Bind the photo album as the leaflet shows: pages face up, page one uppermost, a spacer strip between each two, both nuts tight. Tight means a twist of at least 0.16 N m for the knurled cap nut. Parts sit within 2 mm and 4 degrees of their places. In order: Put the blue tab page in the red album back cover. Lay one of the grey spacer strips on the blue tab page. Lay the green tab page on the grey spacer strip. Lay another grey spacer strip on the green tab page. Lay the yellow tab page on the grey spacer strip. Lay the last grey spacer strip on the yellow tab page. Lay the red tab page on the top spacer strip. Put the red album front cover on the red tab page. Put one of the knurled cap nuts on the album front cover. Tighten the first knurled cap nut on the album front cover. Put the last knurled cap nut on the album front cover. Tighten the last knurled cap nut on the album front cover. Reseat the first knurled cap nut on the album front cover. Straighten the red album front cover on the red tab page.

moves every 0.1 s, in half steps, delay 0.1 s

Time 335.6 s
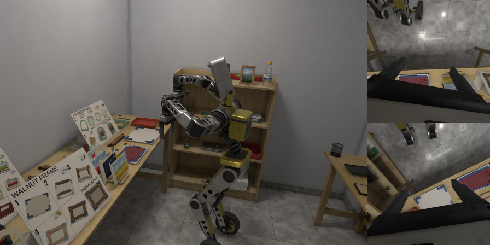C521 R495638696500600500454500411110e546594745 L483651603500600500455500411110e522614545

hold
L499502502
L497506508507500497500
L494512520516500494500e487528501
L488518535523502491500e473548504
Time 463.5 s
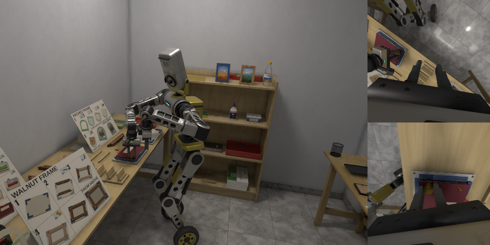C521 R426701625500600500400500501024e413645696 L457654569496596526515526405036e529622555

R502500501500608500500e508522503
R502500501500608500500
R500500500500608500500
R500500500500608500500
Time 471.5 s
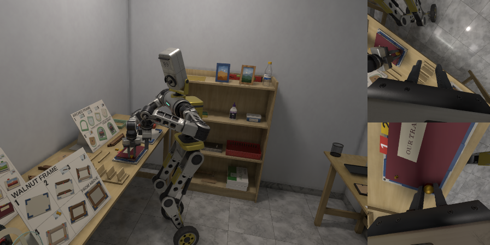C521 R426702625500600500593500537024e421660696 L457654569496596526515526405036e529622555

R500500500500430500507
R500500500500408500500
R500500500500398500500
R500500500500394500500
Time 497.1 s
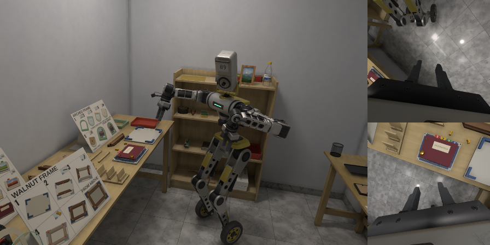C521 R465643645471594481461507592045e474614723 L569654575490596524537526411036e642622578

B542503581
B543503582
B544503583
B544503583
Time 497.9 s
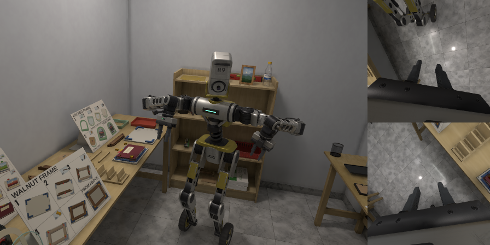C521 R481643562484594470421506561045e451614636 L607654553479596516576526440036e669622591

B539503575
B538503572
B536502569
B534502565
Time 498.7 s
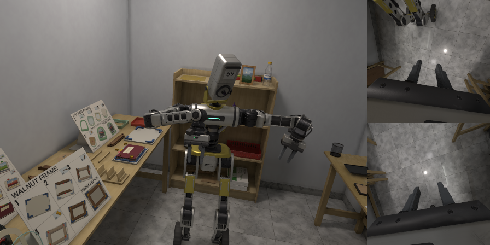C521 R524643507498594466403506523045e467614562 L643654550474596506594526477036e683622611

L500500500 B521501539
B517501533
B514500527
L500498500 B511500521
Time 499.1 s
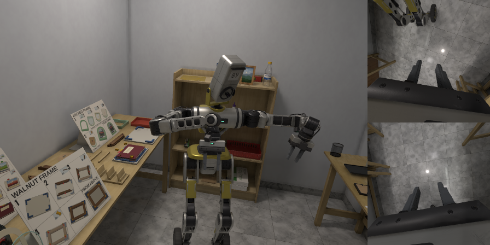C521 R541643495502594466401506511045e477614542 L653655552474596503596526489036e686622617

R498500499 L498498499 B508500515
R497500501500502500500 L498500499 B504500508
hold
hold
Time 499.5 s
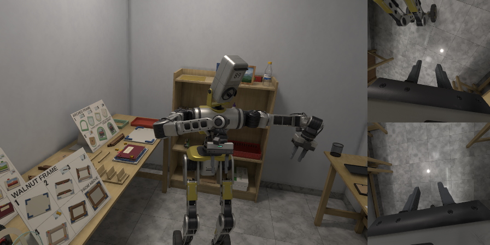C521 R548643491504594466400506506045e481614535 L657654553474596502596526493036e687622620

hold
hold
hold
R500492500e500492500 L500492500e500492500
R500476500e500476500 L500476500e500476500
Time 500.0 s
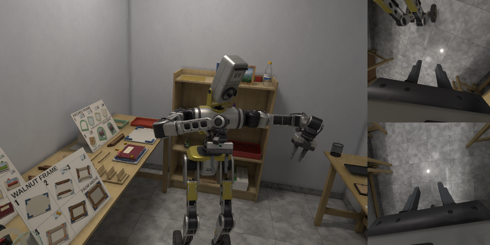C521 R547643491504594466400506507045e481614535 L657654553474596502596526493036e687622620

R500460500e500462500 L500460500e500462500
R500452500e502454501 L500452500e501458498
R500452500e502456501 L500452500e499460497
R500458500e502462501 L500458500e499464497
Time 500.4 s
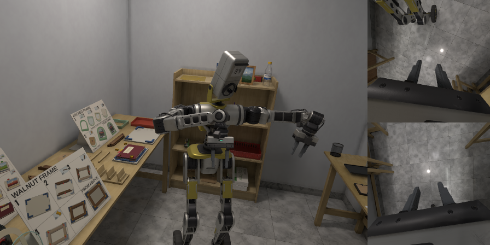C521 R547635491504594466400507507045e481606535 L657646553474596502596526493036e687615619

R500466500e500468500 L500468500e500468500
R500472500e500470500 L500472500e500470500
R500474500e500472500 L500472500e500470500
R500482500e498476499 L500480500e499472504
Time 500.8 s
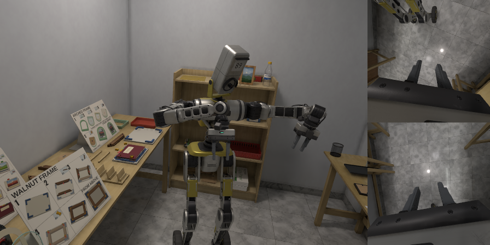C521 R547627491504594466400506507045e482599535 L657638553474596502596526493036e687608619

Re498488499 Le499482504
hold
hold
L500500500
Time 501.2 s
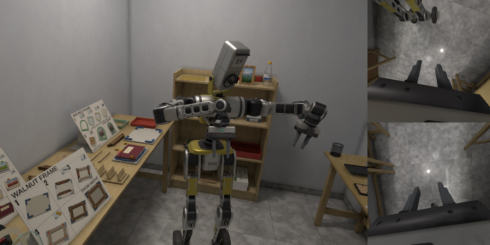C521 R547625491504594466400506507045e481596535 L657636553474596502596526493036e687604620

hold
B501500498
B505500493
B511500486
B517500479
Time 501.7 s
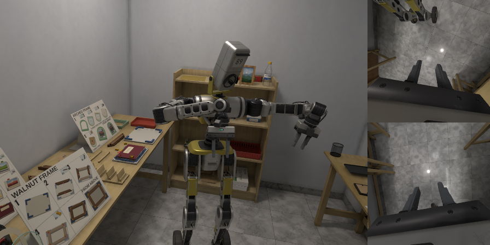C521 R546625491503594466401506508045e480596535 L656636552474596502596526492036e687604618

B522499472
R498500499 L499500497 B527499465
B532499459
B537499453
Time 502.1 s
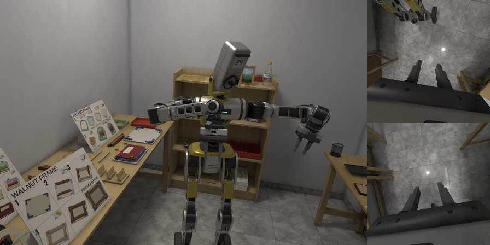C521 R535625483501594466401506516045e474596532 L650636534474596504595526484036e686604597

B542498447
R498502499 B546497441
L497500498 B550497436
B553497432
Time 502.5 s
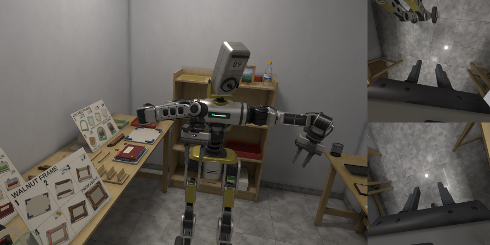C521 R513625469495594466405506532045e460596528 L635636501475596508591526469036e681604558

R498500499 B556496428
B558496425
B560496423
B562495421
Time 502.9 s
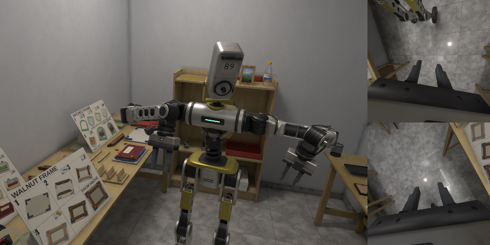C521 R480625458488594468415506552045e442596527 L606636462477596514582526450036e663604507

B563495419
B564495418
B564495418
R499500502 B563495418
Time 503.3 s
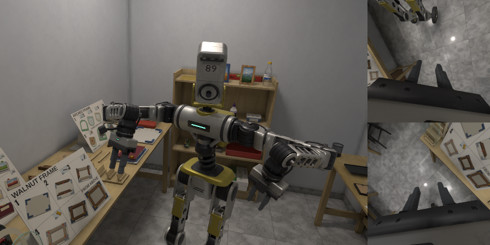C521 R441625453480594472430506571045e421596530 L563636426482596519567526431036e630604456

B562495419
B561496422
B559496425
B556496427
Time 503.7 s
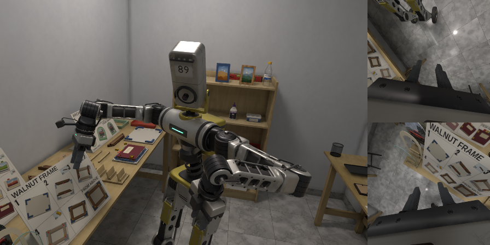C521 R401625460474594478450507586045e401596539 L513636403487596523548526416036e585604414

B554496430
B551497435
B547498440
B542498445
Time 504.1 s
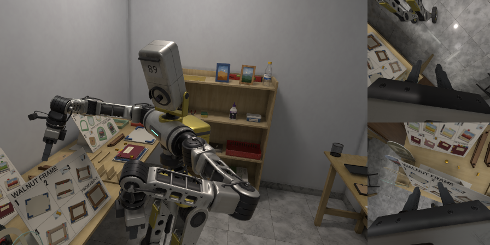C521 R369625473470594484470507595045e386596550 L467636393492596525529526408036e539604389

R503498499 B538498450
L502498501 B534499456
B529499463
L503500499 B524499470
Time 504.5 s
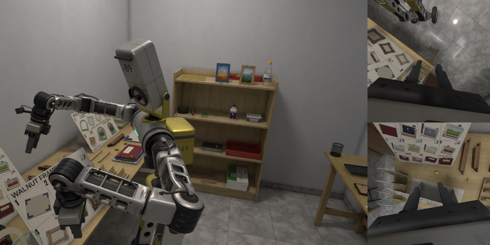C521 R349625486468594489485507599045e378596560 L432636392496596526514526405036e503604377

B518500477
R503500499 B513500483
R502500497 L504500498 B507500490
hold
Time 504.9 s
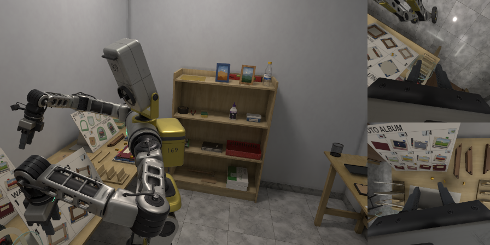C521 R339625494467594491493507600045e374596565 L415636394498596526507526404036e485604373

hold
hold
hold
hold
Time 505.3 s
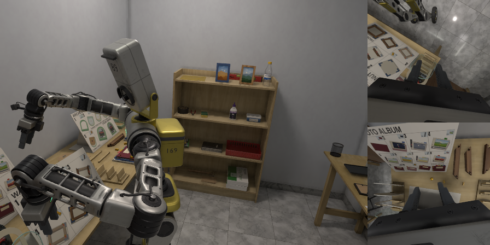C521 R339625494467594492494506600045e374596565 L415636394498596526506526404036e485604373

hold
hold
Re502488504
Re506468509
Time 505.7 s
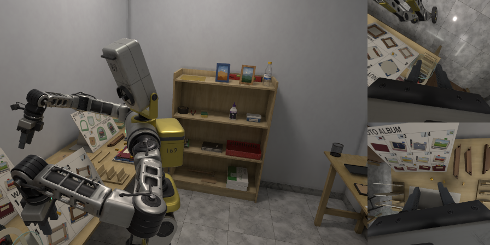C521 R339625494467594492493506600045e374596565 L415636394498596526506526404036e485604373

Re511450509
Re513444509
Re516444506
R500500500e519442503
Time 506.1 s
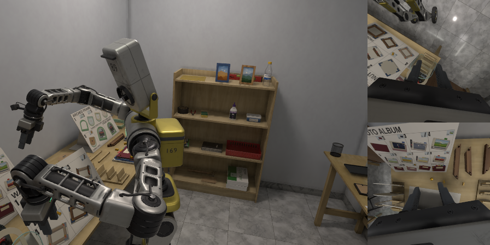C521 R339625494467594492494506600045e376586567 L415636394498596526506526404036e484604373

Re520444499
Re522444496
Re524444492
Re527446489
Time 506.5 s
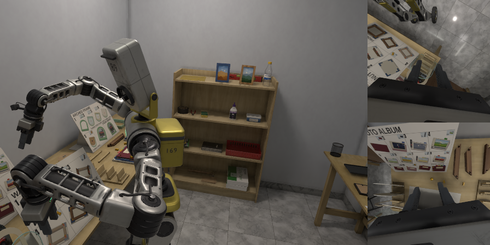C521 R339625494467594492494506600045e380574567 L415636394498596526506526404036e484604373

Re527448485
Re529450481
Re529454478
Re520470485
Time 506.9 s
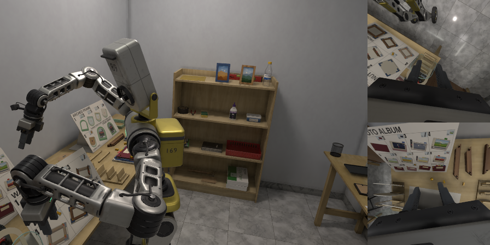C521 R339625494467594492494506600045e386562563 L415636394498596526506526404036e484604373

hold
hold
R498510499501496498500
R498524496502490497500
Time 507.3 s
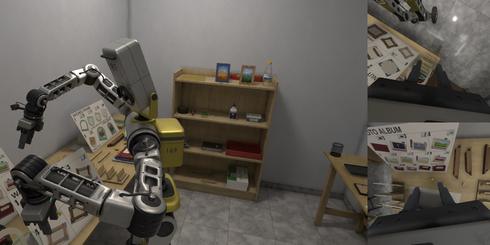C521 R339625494467594492493506600045e389558562 L415636394498596526506526404036e485604373

R494546494505480496500
R491564492507472493500
R489572491508468491500
R489576491508466491500
